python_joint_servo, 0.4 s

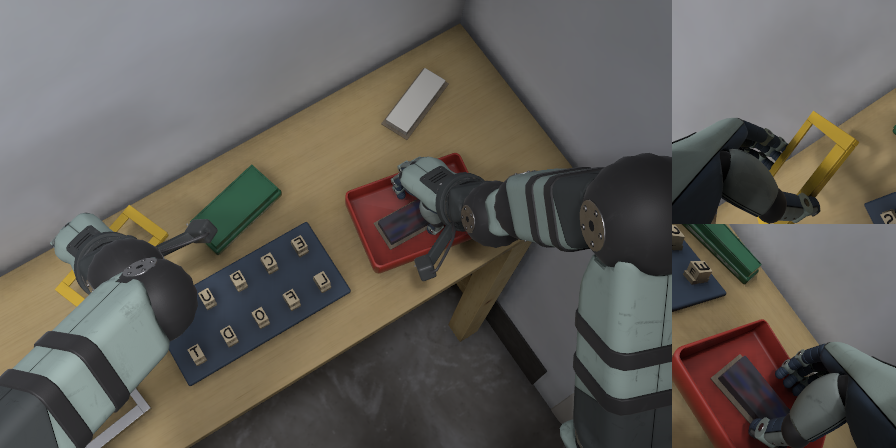R joints 147 11 -7 129 -9 18 -22, 470 -233 813, 1 0 -100, 99 15 1, 46, tips 12 8 104, 18 67 106, 3 67 105, -11 66 102. L joints 143 14 52 108 67 -7 18, 513 129 941, 0 0 -100, -92 -40 0, 50, tips 12 -7 105, 17 -70 108, 3 -68 106, -11 -68 102. Torso joints 597. Base. Camera 131 36 1883, 32 -15 -94, -42 -91 0
right.servo_j([2.572, 0.186, -0.124, 2.245, -0.153, 0.310, -0.388])
right.gripper.move(0.046)
right.move_thumb(0.012, 0.008, 0.104)
right.move_index(0.018, 0.067, 0.106)
right.move_middle(0.003, 0.067, 0.105)
right.move_ring(-0.011, 0.066, 0.102)
left.servo_j([2.493, 0.252, 0.909, 1.894, 1.173, -0.116, 0.314])
left.gripper.move(0.050)
left.move_thumb(0.012, -0.007, 0.105)
left.move_index(0.017, -0.070, 0.108)
left.move_middle(0.003, -0.068, 0.106)
left.move_ring(-0.011, -0.068, 0.102)
torso.move(0.597)
base.move(0.000, 0.000, 0.000)

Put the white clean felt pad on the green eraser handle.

right.servo_j([2.663, 0.234, -0.171, 2.067, -0.215, 0.009, -0.515])
right.gripper.move(0.053)
right.move_thumb(0.012, 0.006, 0.104)
right.move_index(0.018, 0.071, 0.106)
right.move_middle(0.003, 0.072, 0.105)
right.move_ring(-0.010, 0.072, 0.102)
left.servo_j([2.491, 0.250, 0.908, 1.890, 1.172, -0.117, 0.312])
left.gripper.move(0.035)
left.move_thumb(0.014, -0.048, 0.094)
left.move_index(0.017, -0.056, 0.107)
left.move_middle(0.004, -0.044, 0.098)
left.move_ring(-0.011, -0.065, 0.102)
base.move(0.000, 0.000, 0.001)
